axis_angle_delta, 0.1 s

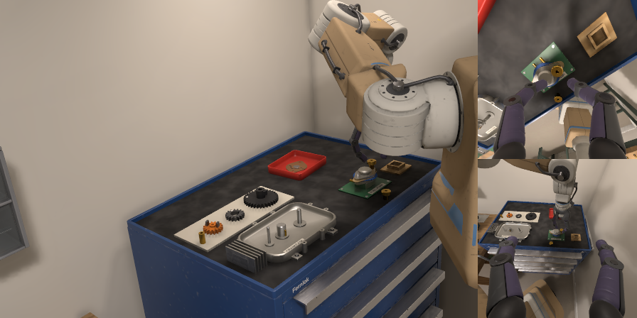R 314 56 324, 57 65 -50, 76 -66 0, 126, tips 0 -74 146, 0 74 147. L 487 226 81, 0 0 -100, 18 -98 0, 32, tips 0 25 146, 0 -24 147. Base. Camera -777 462 634, 92 6 -39, 3 -99 -10

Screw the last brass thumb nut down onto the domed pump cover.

right position: 0.0 0.0 0.0
left position: -1.3 -0.2 0.0; rotation: 0.00 0.00 1.00 26.4; gripper: 3.2; thumb: 0.0 0.0 0.0; index: 0.0 0.0 0.0
base: 0.0 0.0 0.0
